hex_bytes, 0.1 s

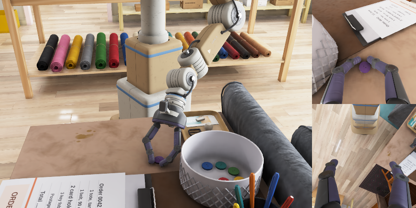R -292 100 1050, 0 100 0, 59 0 -81, 126, tips 0 -74 146, 0 74 147. L 2 524 627, -29 65 -71, -92 0 38, 14, tips 0 15 146, 0 -15 147. Camera 538, 0 49 87, 100 0 0

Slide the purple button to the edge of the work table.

8008008008008008000008008008008008008007BA83C7A9800800800E48800800800800800800
